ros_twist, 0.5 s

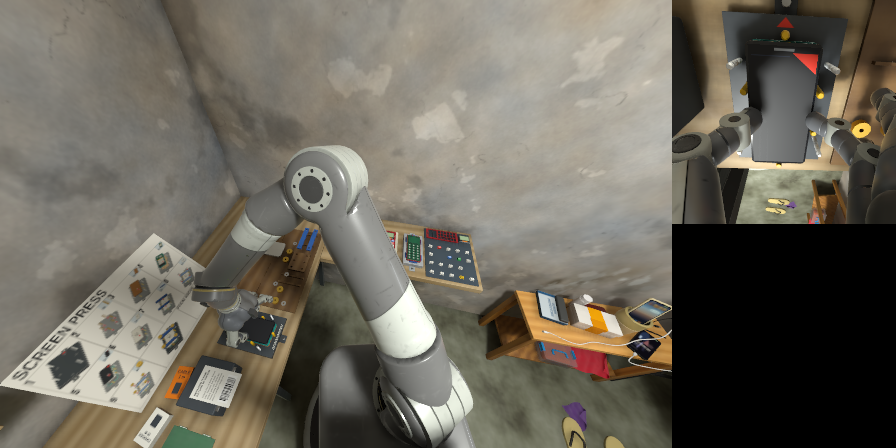R 282 426 66, 1 0 -100, 96 -28 1, 45, tips 0 -35 176, 30 95 176, 0 33 178, -30 95 176. Base. Camera 19 153 832, 67 -3 -74, -5 -100 0

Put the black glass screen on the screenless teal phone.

twist: {linear: {x: 0.000, y: 0.001, z: -0.036}, angular: {x: 0.02, y: 0.00, z: 0.00}}
gripper: {position: 0.031}
thumb: {thumb_x: 0.000, thumb_y: 0.000, thumb_z: 0.000}
index: {index_x: 0.000, index_y: 0.000, index_z: 0.000}
middle: {middle_x: 0.000, middle_y: 0.000, middle_z: 0.000}
ring: {ring_x: 0.000, ring_y: 0.000, ring_z: 0.000}
cmd_vel: {linear: {x: 0.000, y: 0.000}, angular: {z: 0.000}}
